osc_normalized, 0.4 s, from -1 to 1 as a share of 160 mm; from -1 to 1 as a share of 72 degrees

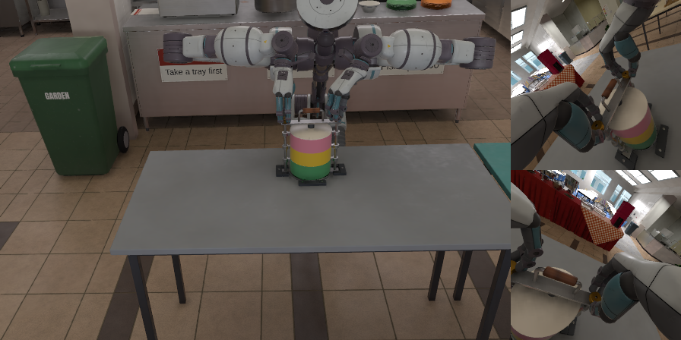R 653 -174 232, 6 0 -100, 98 -19 6, 19, tips 17 38 153, 34 75 154, 10 79 154. L 651 12 231, 7 -6 -100, -79 60 -9, 18, tips 25 -39 153, 34 -79 155, 8 -76 154. Camera 2251 -185 1001, -85 -6 -53, -4 100 -4

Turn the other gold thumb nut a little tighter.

[0.003, -0.003, 0.000, -0.004, 0.002, -0.039, 0.94, 0.017, 0.005, 0.000, 0.000, 0.000, 0.000, 0.000, 0.000, 0.000, 0.002, -0.001, -0.001, -0.005, 0.000, -0.008, 0.95, -0.014, 0.010, 0.000, 0.000, 0.000, 0.000, 0.000, 0.000, 0.000]
